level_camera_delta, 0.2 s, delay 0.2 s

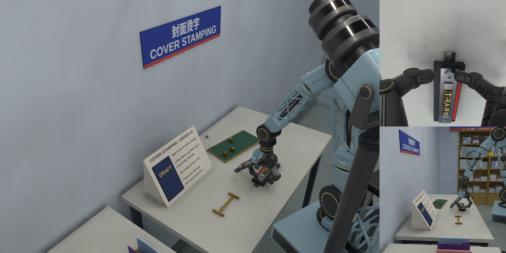R 326 1035 1153, -1 100 0, -79 -1 62, 34, tips 0 -27 158, 30 124 157, 0 30 161, -30 123 159. Base. Camera 1067, -1 53 85, 100 2 0

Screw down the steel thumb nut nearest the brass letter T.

R504501516500501500492t500500500i500500500m500492497r500502498 B500500500
